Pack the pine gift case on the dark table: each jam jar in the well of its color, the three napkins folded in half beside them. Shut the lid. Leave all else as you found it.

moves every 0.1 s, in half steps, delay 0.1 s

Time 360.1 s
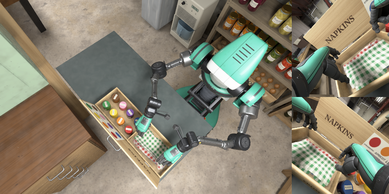C568 R507788306499597478443481420011t515529624i515565625m506543574r490540566l478539559e531782413 L537788273485598489579519558085t515507625i518400626m503413625r487425621l476441606e644774292

Lr500488498l500485495
Ll501495498
Rt500499501i500502501 Ll500496498
Rt500491502i500512502m499501511 Ll500497498
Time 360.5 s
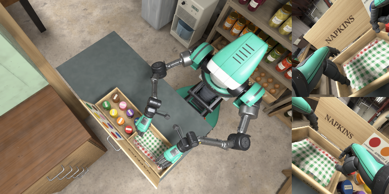C568 R507788306499597478443481420011t515528624i515565625m506543574r490540566l478539559e531782413 L537788273485598489579519558096t516512623i521395624m504394625r487394622l472398603e644774292

Rt500476502i502525502m498510532
Rt500466499i506533499m498537547 Ll500498499
Rt500468497i508528497m500559539
Ri507517496m502548519
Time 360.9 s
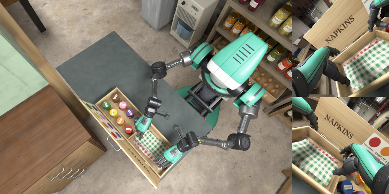C568 R507788306499597478443481420061t515502626i519594627m504562615r490540566l478539559e531782413 L537788273485598489579519558096t516512623i521395624m504394625r487393621l472397603e644774292

Rm502529503
Rm501512499
Rm500507500
Rt500503501i500502500m500499501 Lt499497501i500501501m500501500r500501500
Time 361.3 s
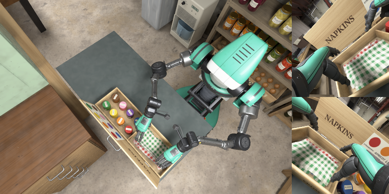C568 R507788306499597478443481420096t515488623i524602626m506603625r490540566l478539559e531782413 L537788273485598489579519558096t516512623i521395624m504394625r487393621l472396602e644774292

R502496500t500510501i500496500m500491500 L502494500t499489501i500510501m500507500r500506500l500504502
R502492502t500515501i500491500m500488500 L502488500t500483501i500516501m500512500r500512500l500509504
R504484506t500513501i500488500m500489500 L504476498i500511500m500512500r500512500l500508504
R505478510t500511500i500490500m500488500 L508466497t500488500i500509500m500512500r500512500
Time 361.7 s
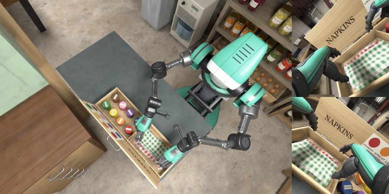C568 R507787306499597478443481420080t515500625i524595626m506596625r490540566l478539559e531782413 L537786273485598489579519558079t515499624i521407626m504403625r487402622l472402605e644774292

R507470514t500512500i500490500m500488500 L511452493500500502500i500505500m500512500r500512500l500505503
R507462516t500511500i500489500m500488500 L509440489498500504500t500494500i500506500m500505500r500510500l500510503
R509456521502502500500t500511500i500490500m500488500 L503434480493498508500i500504500m500505500r500505500l500508502e502468500
R511452523502502498500t500509500i500489500m500488500 L494432472489496513500t500499500i500501500m500501500r500503500
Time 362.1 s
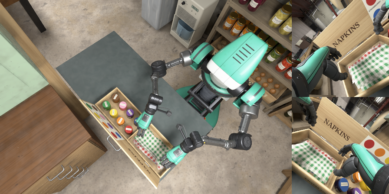C568 R508780309499597478443481420054t515513625i524582626m506582625r490540566l478539559e530779414 L539776271483598488579521558061t515490624i521414625m504414625r487415622l472412609e644770292

R510452525504504498500t500508500i500495500m500495500 L487434461485494519500t500495500i500502500m500502500l500501499
R510452527508504499500t500502500i500494500m500495500 L479438459480494525500t500499500i500502500m500502500l500496499
R510452527510506497500t500503500i500496500 L475442454480494527500t500496500l499499498
R510452529510508495500t500503499i500496499m500496499 L473444452480494525500t500502500
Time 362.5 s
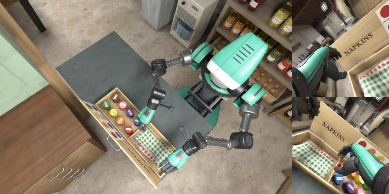C568 R510772314499598481441484421038t515521625i524575626m506573625r490540566l478539559e530774414 L535763263472593477573536558056t515487624i521416625m504416625r488417622l473417611e643765293

R510454531512510495500t500502500i500498500m500499500 L467452450485496521500i500501500l500501499
R510456531514510497500t500501500 L457460449489498515500t500502500l500499500
R510458529514510497500 L451470449493498510500l500499500
R508460527514510497500 L449478453
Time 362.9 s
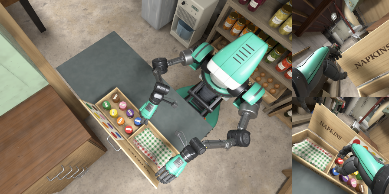C568 R512761322501600491435494425033t515523625i523571626m506571625r490540566l478539559e531767412 L526752251459585466565553555056t515489624i521417625m504417625r488417622l473415609e638762296

R508462527514508495500 L453490459
R508464525512508497500 L464512468
R509468523510508497500e508466495 L476532476
R509472519510506497500e508470499 L487542485
